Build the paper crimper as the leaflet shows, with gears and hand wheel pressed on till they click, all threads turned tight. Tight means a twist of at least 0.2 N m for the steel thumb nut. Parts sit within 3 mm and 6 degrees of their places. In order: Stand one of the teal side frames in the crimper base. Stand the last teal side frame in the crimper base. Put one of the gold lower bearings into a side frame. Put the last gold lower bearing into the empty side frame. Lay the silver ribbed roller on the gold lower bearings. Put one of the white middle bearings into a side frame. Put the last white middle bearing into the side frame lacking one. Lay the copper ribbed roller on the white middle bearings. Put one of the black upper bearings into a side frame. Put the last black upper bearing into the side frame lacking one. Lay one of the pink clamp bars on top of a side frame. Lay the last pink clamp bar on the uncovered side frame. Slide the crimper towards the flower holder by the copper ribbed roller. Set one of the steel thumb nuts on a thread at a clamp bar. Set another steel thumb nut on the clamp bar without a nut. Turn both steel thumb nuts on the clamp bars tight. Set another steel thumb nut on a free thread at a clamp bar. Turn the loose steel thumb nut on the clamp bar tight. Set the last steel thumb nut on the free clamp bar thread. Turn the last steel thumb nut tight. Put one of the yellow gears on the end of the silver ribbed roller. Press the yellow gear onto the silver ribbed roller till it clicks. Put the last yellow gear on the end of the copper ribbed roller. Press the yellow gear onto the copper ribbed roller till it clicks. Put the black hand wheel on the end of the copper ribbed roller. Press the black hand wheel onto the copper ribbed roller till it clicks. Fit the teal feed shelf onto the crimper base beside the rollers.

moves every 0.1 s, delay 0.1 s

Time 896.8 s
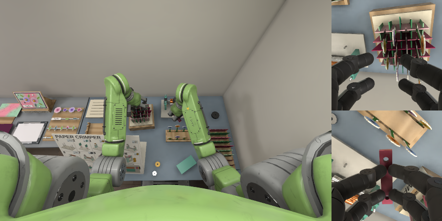C562 R515680340490599509419497442001t518493645i518510645m482510646r482490645e542638263 L460664343513597520401513505031t518523646i518476647m482476647r482524646e449631258 E500562

R530512559496528498500
R531513553496525497500
R531513546497522496500
R529511536497518496500
R524508527498514497500
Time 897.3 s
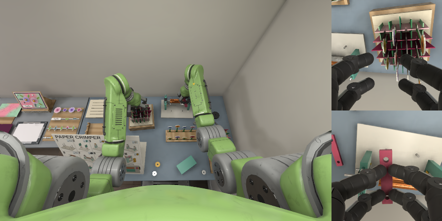C562 R532687370498600503401498489001t518493645i518510645m482510646r482490645e542628293 L460664342513597520401513505031t518523646i518476647m482476647r482524646e449631258 E500562

R517507517500509498500
R510506508501505498500
R504503502500503499500
R501500500
R500499499501500500500
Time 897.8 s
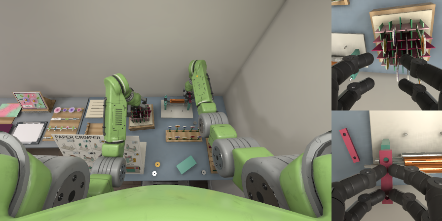C562 R538690377501600501400501501001t518493645i518510645m482510646r482490645e543625299 L460664342513597520401513505031t518523646i518476647m482476647r482524646e449631258 E500562

hold
hold
hold
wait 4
R501500498
R501501497499500500500
